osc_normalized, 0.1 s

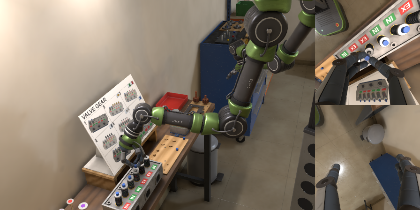R 559 -413 960, 27 -10 -96, 96 -1 27, 126, tips 0 -75 146, 12 74 147, -12 74 147. L 432 556 1005, -2 -5 -100, 37 93 -5, 3, tips 0 12 145, 12 -11 147, -12 -5 145. Base. Camera -413 1164 1867, 64 -58 -50, -70 -71 -8

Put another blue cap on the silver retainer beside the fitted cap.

[0.000, 0.000, 0.000, 0.000, 0.000, 0.000, -1.00, 0.000, 0.000, 0.000, 0.000, 0.000, 0.000, 0.000, 0.000, 0.000, 0.000, 0.000, 0.000, 0.000, 0.000, 0.000, 1.00, 0.000, 0.000, 0.000, 0.000, 0.000, 0.000, 0.000, 0.000, 0.000, 0.000, 0.000, 0.000]
